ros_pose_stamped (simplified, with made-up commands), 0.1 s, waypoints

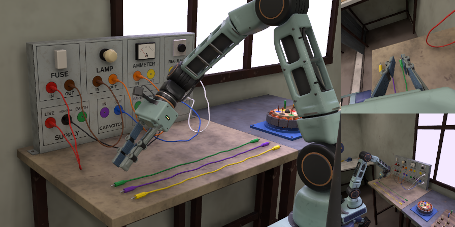R 468 240 69, -1 71 -70, 100 0 -1, 24. Base. Camera -421 831 504, 74 -62 -28, -64 -77 2
pose: {position: {x: 0.4679, y: 0.2396, z: 0.0694}, orientation: {x: -0.654, y: -0.651, z: -0.268, w: 0.276}}
gripper: {position: 0.0237}
base: {forward: 0.0000, left: 0.0000, turn_left: 0.000}

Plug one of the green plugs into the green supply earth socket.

pose: {position: {x: 0.4679, y: 0.2396, z: 0.0444}, orientation: {x: -0.656, y: -0.650, z: -0.268, w: 0.275}}
base: {forward: -0.0001, left: -0.0003, turn_left: 0.000}
